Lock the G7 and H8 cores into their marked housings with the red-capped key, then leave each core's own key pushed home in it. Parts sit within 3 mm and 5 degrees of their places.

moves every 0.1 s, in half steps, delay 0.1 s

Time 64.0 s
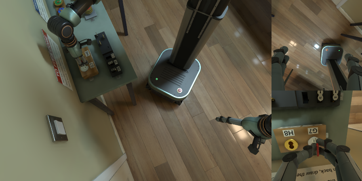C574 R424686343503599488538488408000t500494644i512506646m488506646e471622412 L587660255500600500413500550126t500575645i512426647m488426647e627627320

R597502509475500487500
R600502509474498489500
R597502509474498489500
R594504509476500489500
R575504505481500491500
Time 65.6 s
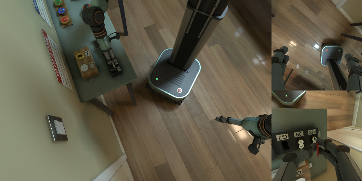C574 R458690345518589459535455418000t500494644i512506646m488506646e486625437 L587660255500600500413500550126t500575645i512426647m488426647e627627320

R501508501
R503504503497500500500
R501504504496500498500
R497506508494500497500
R494504508499500499500
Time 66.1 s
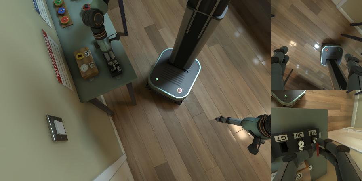C574 R458693345520588457535452419000t500494644i512506646m488506646e485625438 L587660255500600500413500550126t500575645i512426647m488426647e627627320

R495502510504500502500
hold
hold
R502500496504500502500
R503498489511500506500
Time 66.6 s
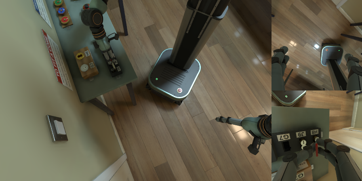C574 R457693346520588458535453419000t500494644i512506646m488506646e485624438 L587660255500600500413500550126t500575645i512426647m488426647e627627320

R501494486519500509500
R499492484528500513500
R502492482529500514500
R507496480529502514500
R512500484529502514500
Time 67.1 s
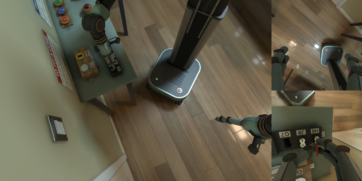C574 R458692342511597477538474411000t500494644i512506645m488506646e492631423 L587660255500600500413500550126t500575645i512426647m488426647e627627320

R516502485526500514500
R512500492517500509500
R506500497
hold
hold
